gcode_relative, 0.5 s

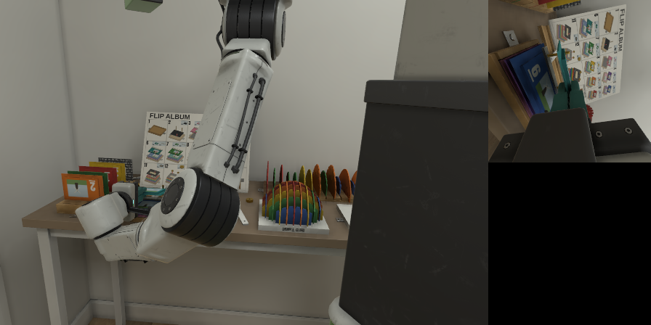R 643 177 56, 83 -54 -12, 10 -7 99, 7. Base. Camera -217 330 372, 84 -49 -25, -49 -87 4

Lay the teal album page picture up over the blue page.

G91 G1 X-0.4 Y-0.4 Z-12.3 A0.0 B0.0 C0.0 S0.1
